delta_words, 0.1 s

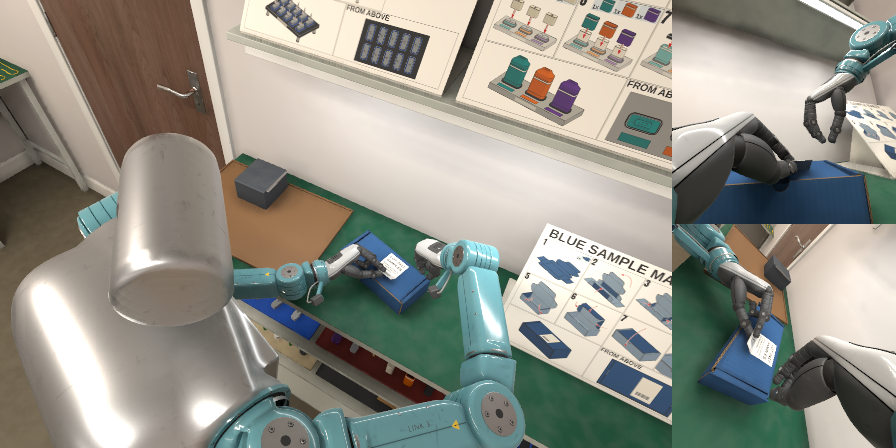R 245 803 560, 13 99 9, -45 -2 89, 4, tips 15 37 125, 21 56 125, 4 57 125. L 138 838 588, 90 42 -8, -37 67 -65, 0, tips 15 -41 124, 17 -51 125, 6 -45 63. Base. Camera 1741, 3 75 66, 100 -3 0

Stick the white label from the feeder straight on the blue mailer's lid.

R right 0 open 1t500500500i500500500m500500500 L down 3 near 1 tipnear 1 open 1t501491497i501510496m500500500 B500500500
